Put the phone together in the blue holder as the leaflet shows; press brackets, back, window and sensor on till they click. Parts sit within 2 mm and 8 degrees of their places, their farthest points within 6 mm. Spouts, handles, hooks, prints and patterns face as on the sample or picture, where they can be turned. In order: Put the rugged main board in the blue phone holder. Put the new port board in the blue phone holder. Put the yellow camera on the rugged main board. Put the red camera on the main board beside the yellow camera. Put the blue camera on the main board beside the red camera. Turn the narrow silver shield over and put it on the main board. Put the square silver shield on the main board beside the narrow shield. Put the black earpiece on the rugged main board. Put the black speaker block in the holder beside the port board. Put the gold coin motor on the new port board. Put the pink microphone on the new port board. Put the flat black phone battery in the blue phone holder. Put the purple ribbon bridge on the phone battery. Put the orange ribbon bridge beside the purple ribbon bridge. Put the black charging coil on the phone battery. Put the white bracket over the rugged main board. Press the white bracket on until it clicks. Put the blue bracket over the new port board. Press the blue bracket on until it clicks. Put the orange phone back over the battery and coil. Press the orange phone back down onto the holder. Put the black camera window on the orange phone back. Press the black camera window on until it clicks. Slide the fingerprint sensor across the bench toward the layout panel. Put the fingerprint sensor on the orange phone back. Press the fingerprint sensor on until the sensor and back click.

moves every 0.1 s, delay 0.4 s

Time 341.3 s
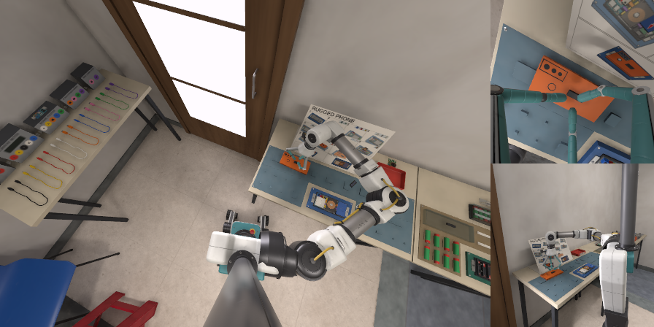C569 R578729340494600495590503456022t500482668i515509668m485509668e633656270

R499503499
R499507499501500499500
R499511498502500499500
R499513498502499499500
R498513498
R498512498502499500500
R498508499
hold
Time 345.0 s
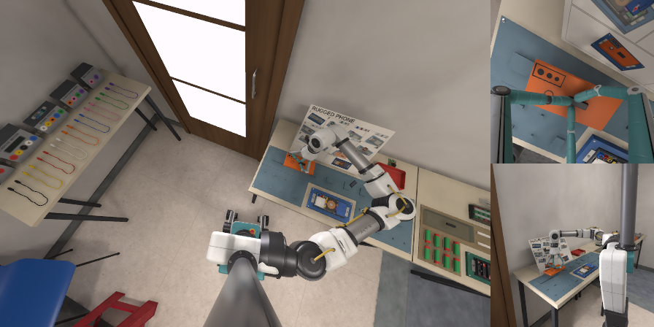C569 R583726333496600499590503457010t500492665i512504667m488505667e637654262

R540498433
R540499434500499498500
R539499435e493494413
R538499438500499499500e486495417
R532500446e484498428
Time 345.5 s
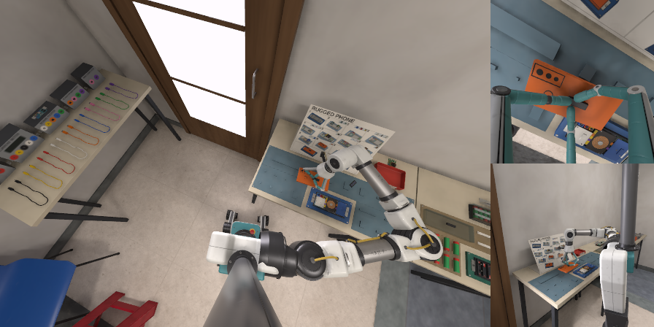C569 R599725308497600500591502458010t500492665i512503667m487504667e645653231

R525503457e484498444
R515507473
R507511486
R502508495
R500505497500500499500
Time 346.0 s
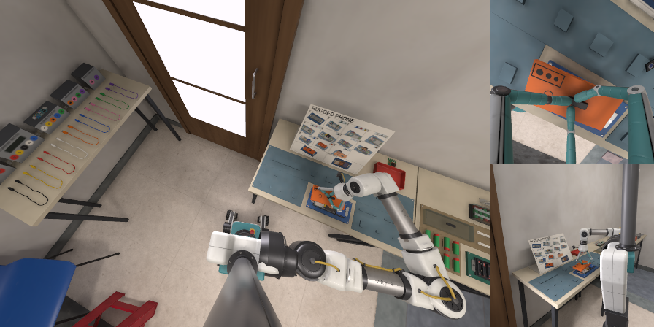C569 R614725284499600501591501459010t500492665i512503667m487504667e641650198

hold
hold
hold
hold
hold
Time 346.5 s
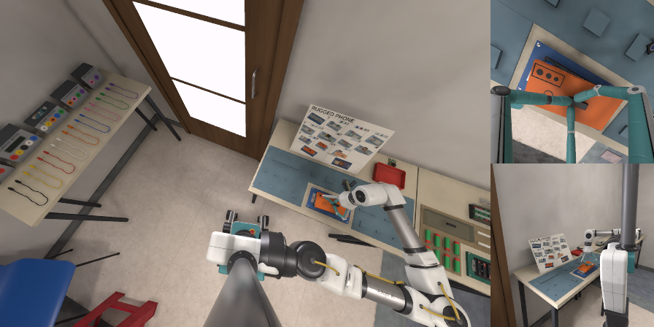C569 R618728276499600500591501459010t500492665i512503667m487504667e638650190

R499498500
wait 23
R498500500500503499500
R497501500499507498500
R496504500499508498500
R496506500499507498500
R497507499500505499500
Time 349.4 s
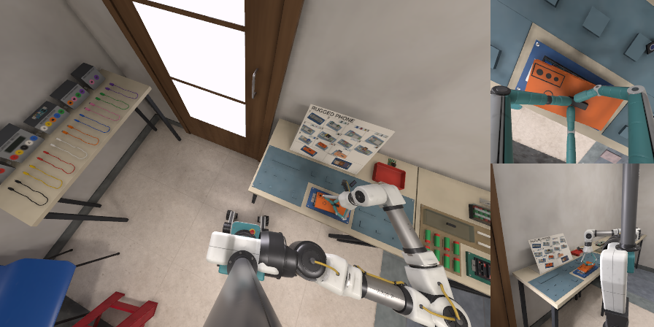C569 R619728277500600500591500459010t500492665i512503667m487504667e638650190

R498508499
R499507499
R499505499
R499502500500500500500
hold
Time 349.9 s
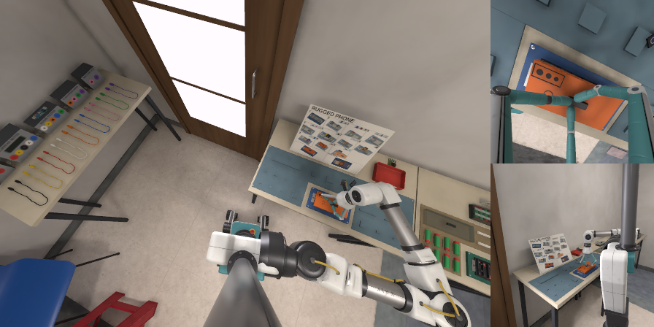C569 R618730277502600499587498451010t500492665i512503667m487504667e639650191

hold
hold
R499500499t500498501i495501499m505499499
Rt500494502i499503500m502502500
Rt500492503i501504501m499503501
R499498500i501505501
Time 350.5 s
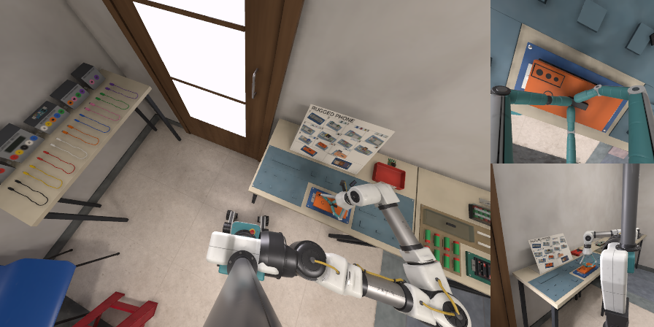C569 R618732277502600499587498450009t500492664i512503666m488505666e639649192

R499495500t500493504i501504501m498502501
R498494500t500493505i501501501m499501501
R498493500t500498501
R499494499t500501499
hold
R499497499
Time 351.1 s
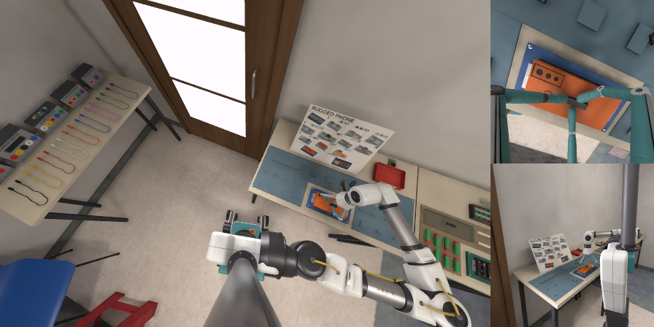C569 R618731277502600499587498450019t500484668i513509667m486508667e639649192

hold
hold
hold
R500499499t500505500i496497500m504497500
R502499498501500501500
R503499497501500502500t500505500i495497500m505497500
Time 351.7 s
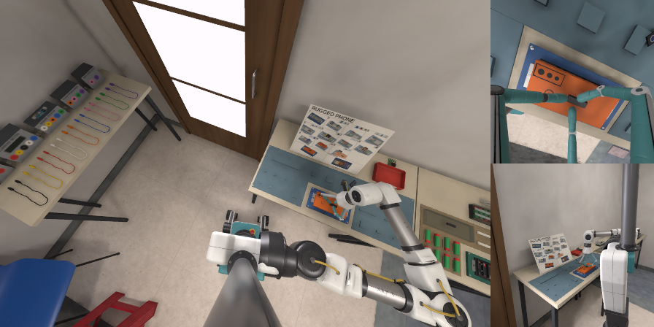C569 R618730277502600499587498450019t500484667i514508668m486508668e639649191

R503499497t500505500i495498500m505498500
Rt500505500i495498500m505498500
Rt500505500i495497500m505498500
R499503500t500505500i496497500m504497500
R499507499t500503499i497498498m503498498
R499511499t500503498i495497497m504497497
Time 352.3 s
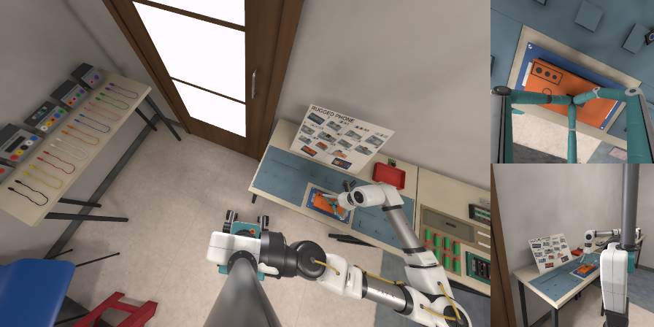C569 R619730276500600500587500450003t500492667i507504668m493504668e638649190

R499513499t500503498m505497497
R500516499t500505498i492495496m508495496
R500518499t500508496i489493494m511493494
hold
Rt500507498i490493496
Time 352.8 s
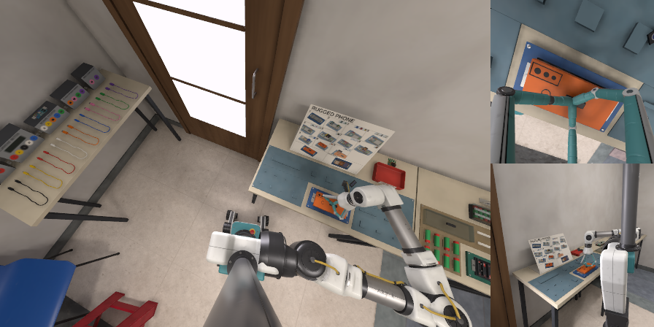C569 R620731276500600500587500450000t500495666i505503667m495503668e639649190

hold
hold
R501508498t500504500i492494498m508494498
R501501499t500495502i501499501m499499501e500504497
R502491499t500485504i511505503m489505503
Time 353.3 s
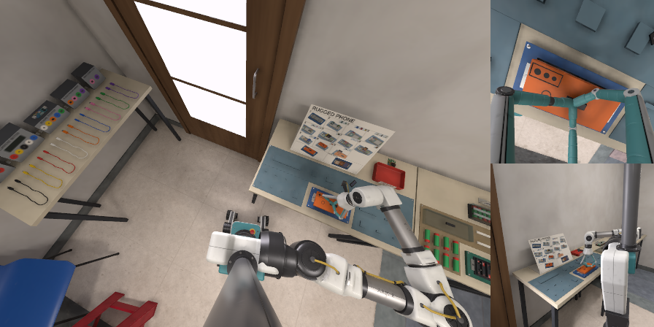C569 R621733277501600501587500450000t500497663i505504664m495504664e640649191

R504482501500503501500t500482504i514508503m486508503
R508481506500512502500t500483504i512507503m486508503
R514484512500522502500t500493501m494503501
R522492517500532503500t500499500m499501500
R528496521500539504500t500502500m501500500
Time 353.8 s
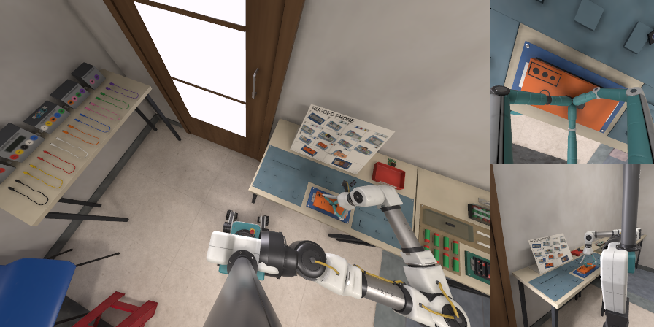C569 R621732277500600500587500450012t500487665i511506666m489506666e639650190

R531498522500542504500
R532499523500544504500e505505516
R532499524499544504500
R533499524499544504500
R533499524499544505500
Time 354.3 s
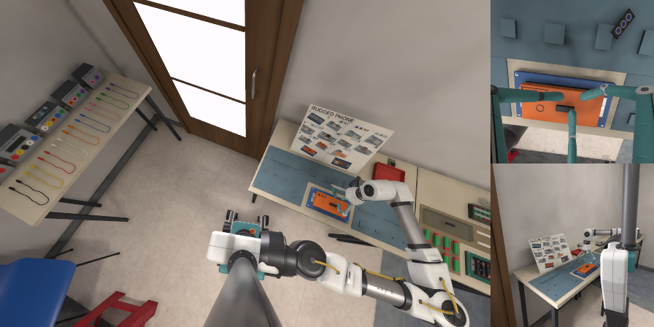C569 R628728283496600501563503423032t500478668i519511668m481511668e640650193

R533500523498544505500
R533500523498543505500
R533500524497543505500
R533499524496543505500
R532499524496543506500
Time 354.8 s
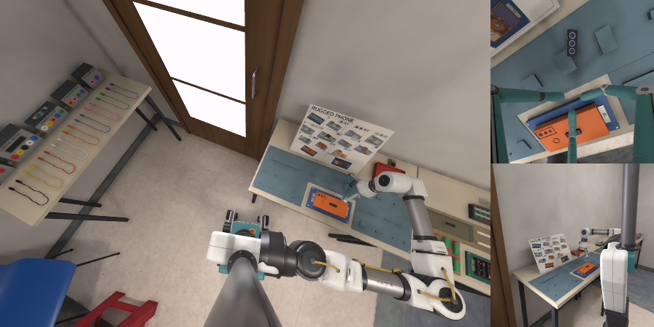C569 R641728292490599503507504400031t500478668i519511668m481511668e642651200

R531499523496543506500
R529500521496541505500
R523505516496534504500
R515510511497526503500
R507513506498516502500
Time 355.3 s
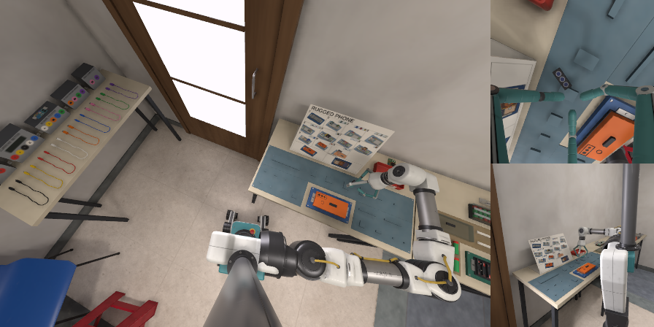C569 R654728302485599506449497414031t500478668i519511668m481511668e643651210

R500514503
R498510501
hold
hold
hold
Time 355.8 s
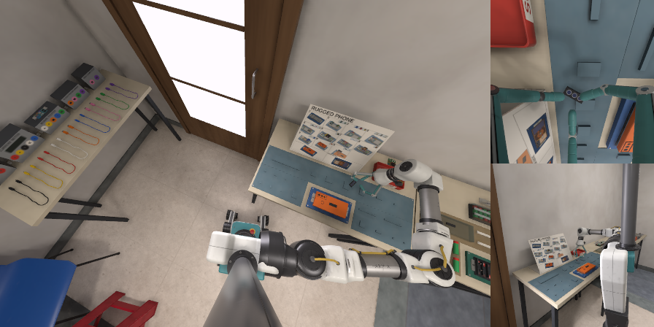C569 R661732308482598508420490441031t500478668i519511668m481511668e644652217

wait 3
R497503500501499500500
R496507501
R496511501501499500500
R496513502501499500500
R496512501
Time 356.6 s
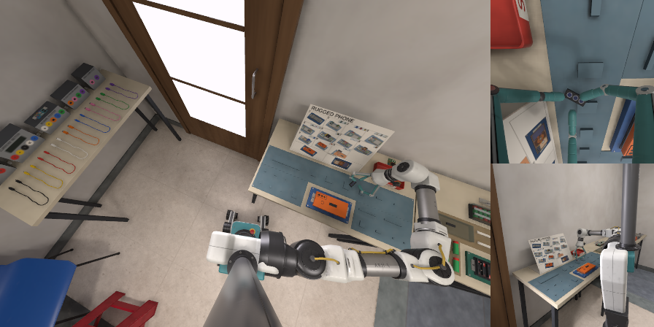C569 R661734308482598508419490442031t500478668i519511668m481511668e644653218

R496510501
R497506500
hold
hold
hold
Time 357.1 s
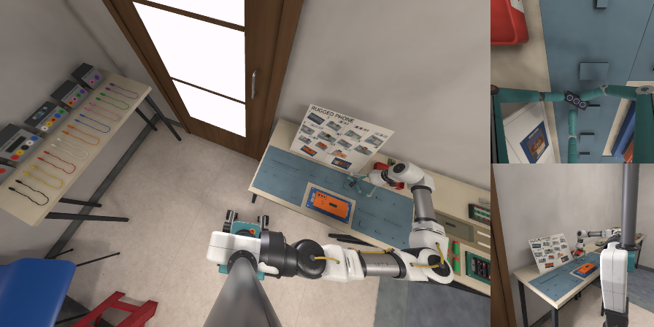C569 R660738309481598509420490441031t500478668i519511668m481511668e644653218

hold
Rt500505500i496497500m504497500
hold
Rt500505500i495497500m504497500
Rt500505500i495498500m505498500
Rt500505500i499500500m501500500
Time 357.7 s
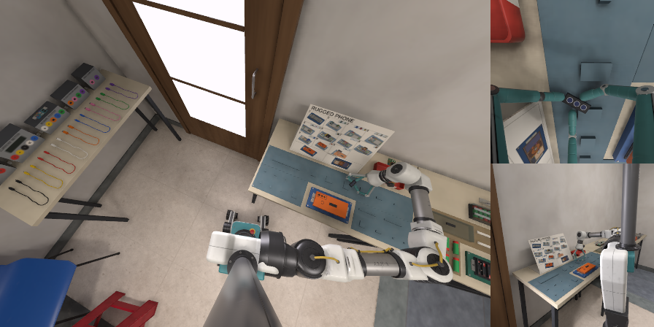C569 R660740309481598509420490441031t500478668i519511668m481511668e644654219

Rt500501499i497499498m503499498
Rt500500498i496498497m504498497
hold
hold
hold
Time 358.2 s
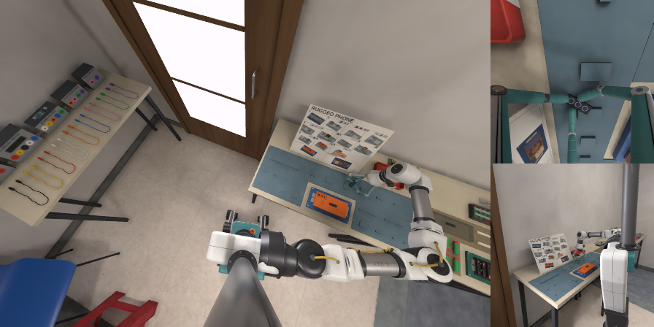C569 R660740309481598509420490441019t500487668i515508668m485508669e644654219

hold
R499496499
R500492499
R500488498
R500483497500502500500
R496479496499505499500
R484472492497513498500
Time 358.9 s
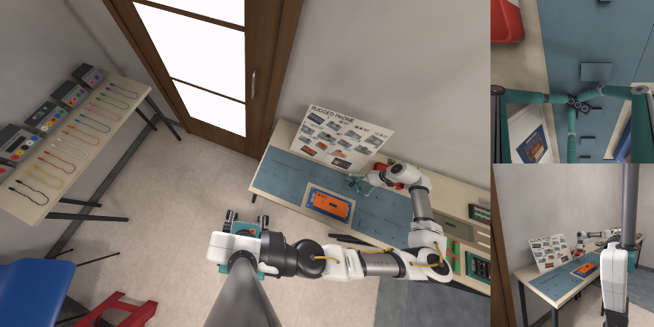C569 R660740309481598509420490441019t500486666i515507668m485507668e644654219

R469469487495522497500
R450474479492532497500
R436483473491538496500e497497472
R426491469491541496500e497499473
R422494468492542495500e497501478
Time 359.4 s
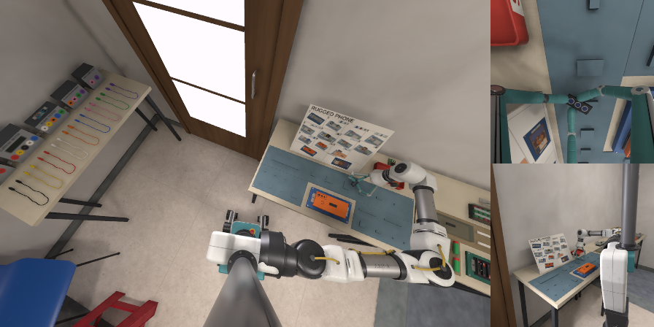C569 R659734308483598509417490445019t500486666i515507668m485507668e644653216

R422495468493542495500
R425496469494541495500
R435498473495536495500
R448501478496529496500
R466506485497519498500
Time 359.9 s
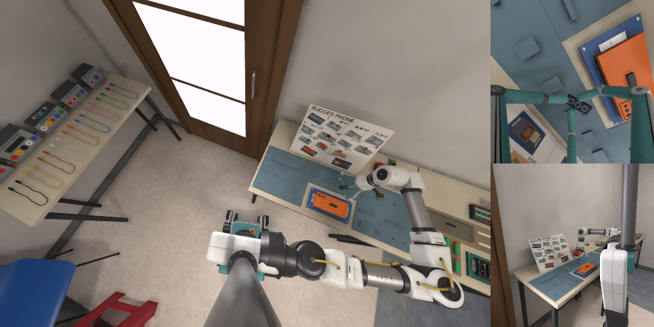C569 R636727298492600505401492492019t500486666i515507668m485507668e643651205

R481510491
R491509496
hold
hold
hold
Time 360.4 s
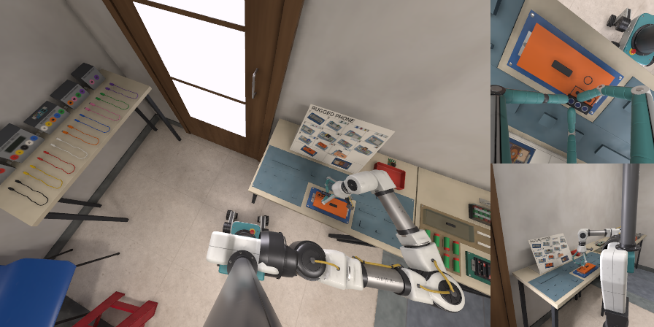C569 R612727288501600500407500538019t500486666i515507668m485507668e643651205

hold
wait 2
R499499499502500499500
R499500499504500497500
R499501499506500495500
R499501498508500493500
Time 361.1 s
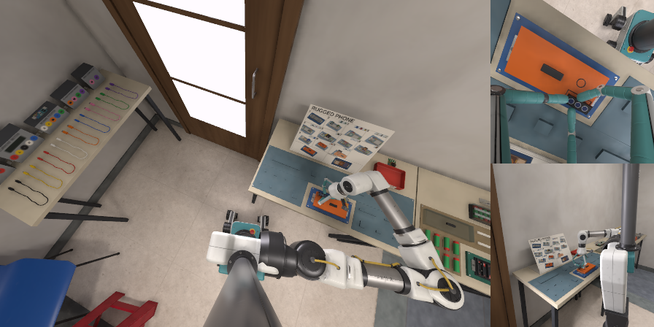C569 R610730287500600499409500541019t500486666i515507668m485507668e643651205

R499502499508500493500
R499502499507500494500
R499504499
R499506499
R499506499
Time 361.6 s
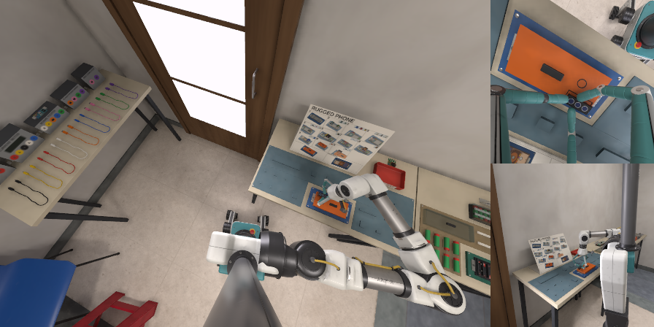C569 R611731287505600506409503541019t500486666i515507668m485507668e642650203

R499505499
hold
hold
hold
Ri499500500m502500499
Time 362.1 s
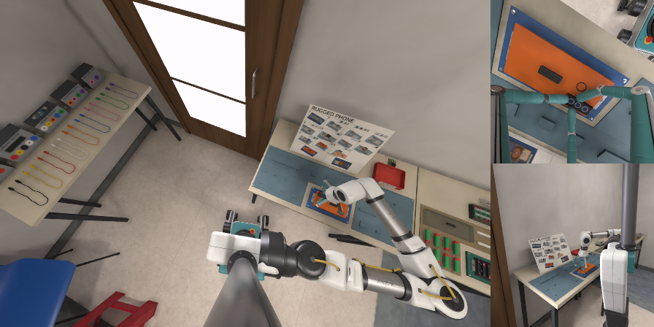C569 R611733288509599511409504541018t500486666i514507667m485507667e642650200

R498500499i500500501m500500501
Rt500499500i501500500m499500500
Rt500498500i502501500m498501500
R499497499t500497500
R499495499m498501500
R499493499i502501501
R499492500t500499501i501501501m500501500
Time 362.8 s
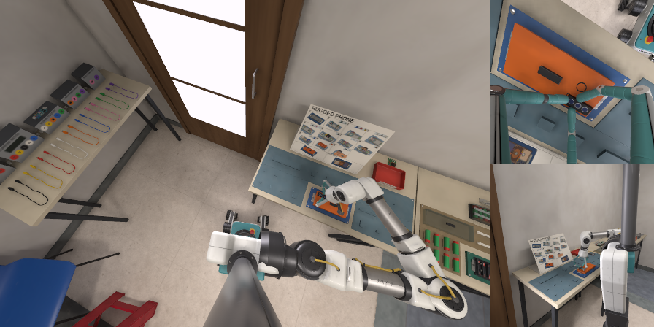C569 R611733288510599511409504541018t500486665i514507666m485507668e642650200

Rt500498502i501502501
hold
Rm500501500
hold
Rt500499500
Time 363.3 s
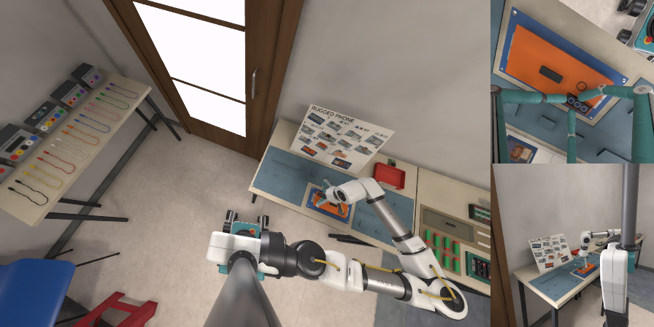C569 R611732288509599511409504541024t500483666i517508667m483509668e642650200

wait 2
R497498500499500501500t500505500i496498500m504497500
R496498501497500503500
R494498503494500505500t500505500i496498500m505498500
R493499504492500507500t500505500i496498500m505498500
R493499504492500506500t500505500i496498500m505498500
R494500503494500505500t500505500i496498500m504497500
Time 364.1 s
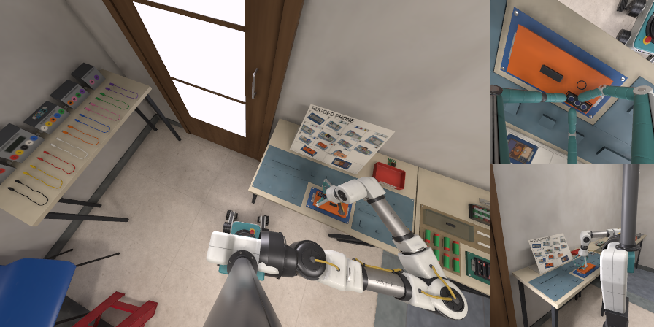C569 R611731288509599510409504541021t500483667i515508667m485508668e642650200

R496503502496500503500t500505500i496498500m504497500
R497506500t500505500i496498500m504497500
R498510500t500505500i496498500m505498500
R499512499i496498500m504498499
R499515499t500499501i499499500m501499500
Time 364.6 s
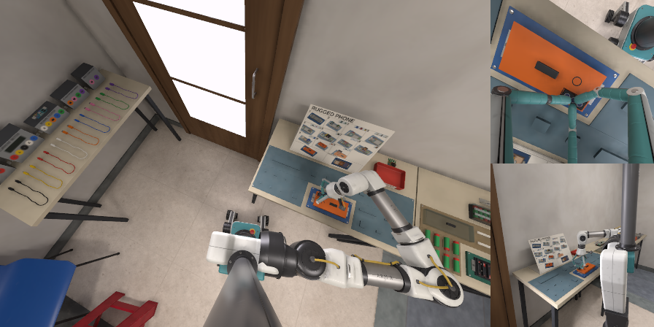C569 R608731289501600501409501541006t500492667i509505667m492505668e643651207

R499518499t500502499i497498498m504497498
Rt500505498i493496496m507495496
Rt500507498i491495496m510494496
hold
Ri491495498
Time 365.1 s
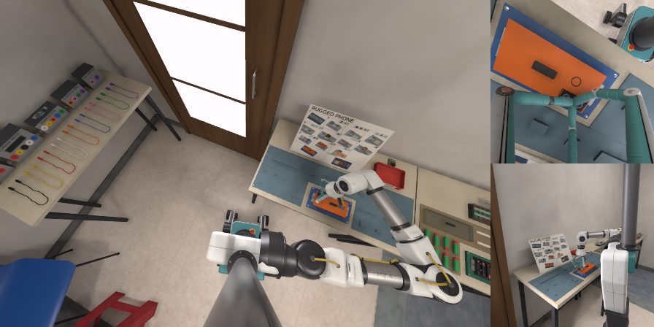C569 R609733290500600500409500541000t500495665i506504666m495503666e644651209

hold
hold
R499508499
R499502499
R499497499
R499493499
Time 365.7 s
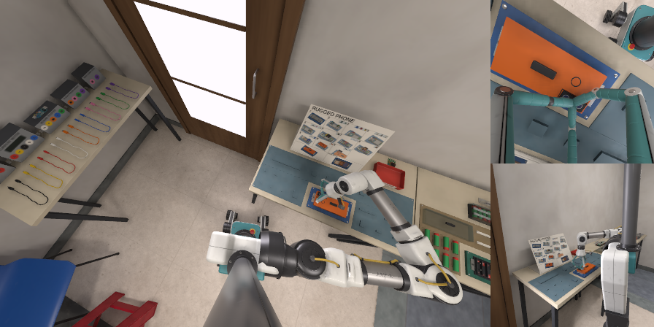C569 R609733290500600501409499541000t500496663i506503664m495503664e645651209

R499493499
hold
hold
hold
hold
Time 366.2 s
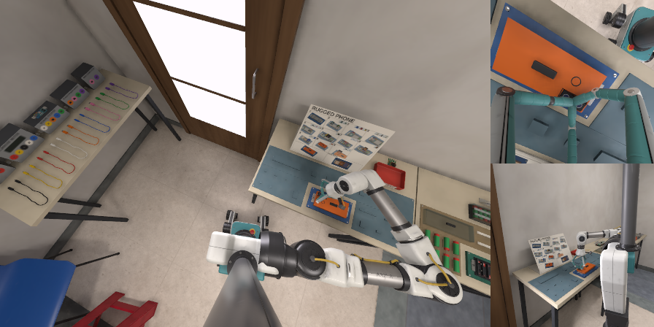C569 R609732289500600499409500541000t500496666i506503666m495502666e644651208

hold
R499496499t500504497i493496496m508496496
R499494499t500496499i501501498m499501498
R499492499t500486501i510506500m490507500
R498492499t500484502i513508501m486509501
hold
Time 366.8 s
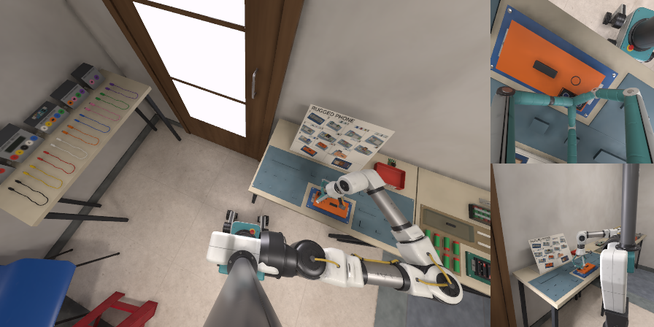C569 R608731289500600500409500541000t500496666i506503667m495502667e644651208

hold
hold
hold
hold
hold
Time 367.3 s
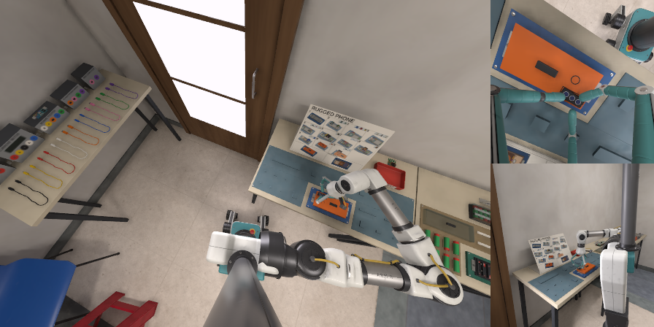C569 R608729289500600500409500541029t500479667i518511667m482511667e643651208

hold
R499498499500496500500
R499498499500491500500
R499498499500481500500
R499499499500472500500
R498499499500464500500
R498500498500460500500
R498500498501458500500
R498500498501457500500e500502496
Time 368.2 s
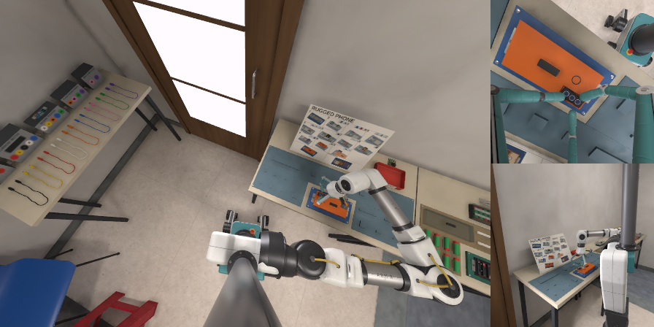C569 R608729289500600500406500533031t500478667i519511667m481511667e644651208

R498500498500457500500
R498500498500457500500
R498500498500456500500
R498500498500457500500
R498500498500460500500
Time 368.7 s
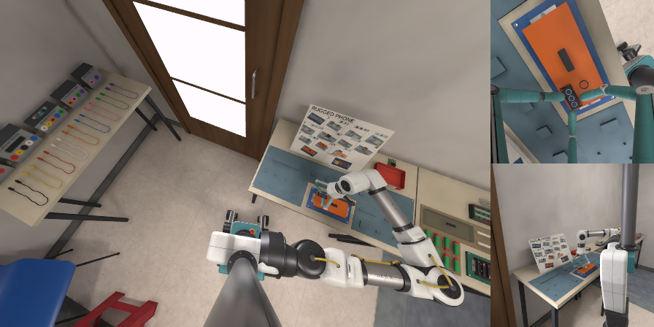C569 R608729288500600500402500480031t500478667i519511667m481511667e643650207

R499500499500465500500
R499499499501473500500
R499499499501481500500
hold
R498499499500495500500
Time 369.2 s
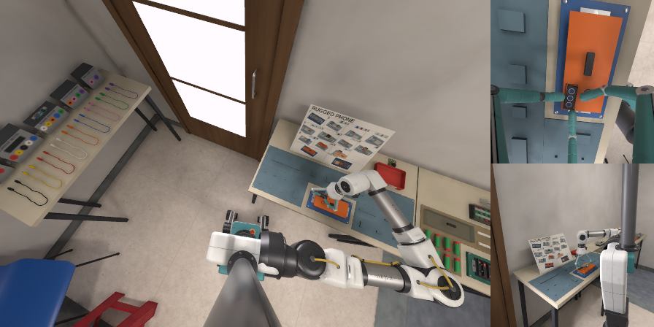C569 R608729287500600500430500429031t500478667i519511667m481511667e643650207

hold
hold
hold
hold
hold
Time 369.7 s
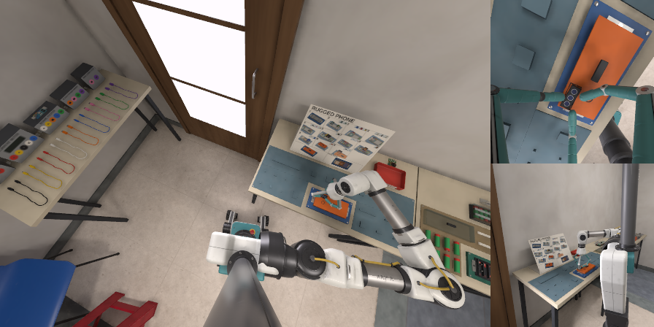C569 R607729287500600500451500413031t500478667i519511667m481511667e643650206

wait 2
R498502499
R497505498500501499500
R497508498
R498508498
hold
R499502500
R499500500
hold
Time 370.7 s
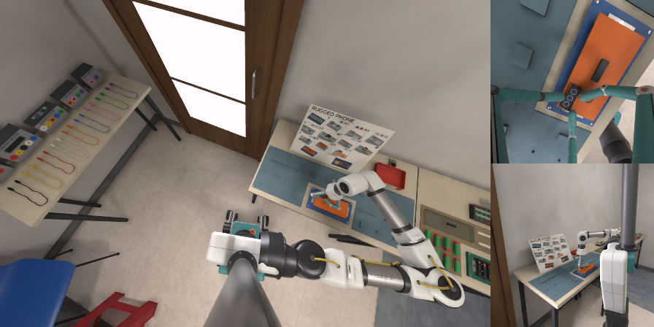C569 R607731287500600500451500413031t500478667i519511667m481511667e643650207

hold
Rt500503500i498499500m502498500
Rt500505500i496498500m504497500
Rt500499500i496497500
Rt500498500i496497500m504498500
Ri501500500m504497500
Ri501501500m504498500
